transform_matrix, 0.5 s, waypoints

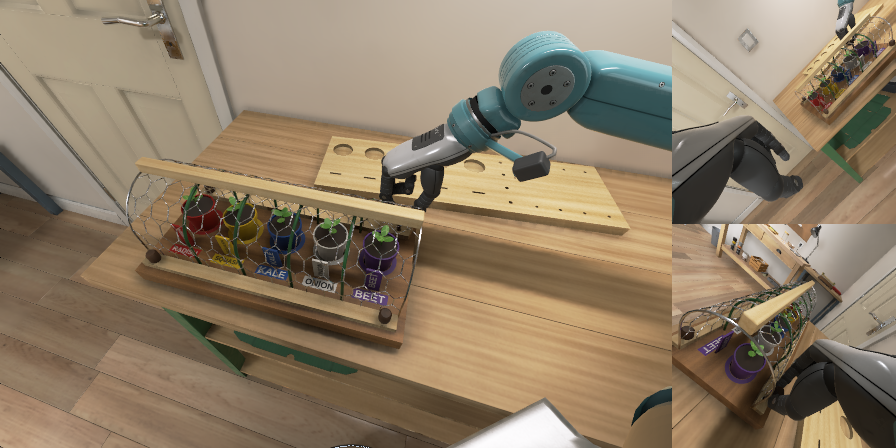R 443 -223 80, -7 1 -100, 58 82 -3, 4, tips 15 32 124, 16 59 125, 7 44 64. L 448 382 238, 0 0 -100, -77 64 0, 15, tips 15 -25 124, 15 -68 125, 6 -43 74. Base. Head -20 50. Camera 201 -26 401, 60 -22 -77, -34 -94 0
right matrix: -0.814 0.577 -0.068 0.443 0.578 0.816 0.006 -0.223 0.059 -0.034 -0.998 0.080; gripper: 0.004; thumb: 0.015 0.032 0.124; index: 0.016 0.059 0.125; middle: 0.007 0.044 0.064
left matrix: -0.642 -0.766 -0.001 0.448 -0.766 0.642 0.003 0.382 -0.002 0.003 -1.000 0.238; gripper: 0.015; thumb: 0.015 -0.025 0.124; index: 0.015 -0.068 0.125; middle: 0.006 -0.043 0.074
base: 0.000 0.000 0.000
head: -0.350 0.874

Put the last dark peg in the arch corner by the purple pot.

right matrix: -0.814 0.578 -0.068 0.443 0.579 0.816 0.006 -0.222 0.059 -0.034 -0.998 0.075; gripper: 0.000; thumb: 0.015 0.035 0.124; index: 0.016 0.058 0.125; middle: 0.007 0.044 0.063
left matrix: -0.642 -0.766 -0.002 0.448 -0.766 0.642 0.003 0.382 -0.002 0.003 -1.000 0.238; gripper: 0.016; thumb: 0.016 -0.026 0.124; index: 0.016 -0.068 0.126
head: -0.348 0.874
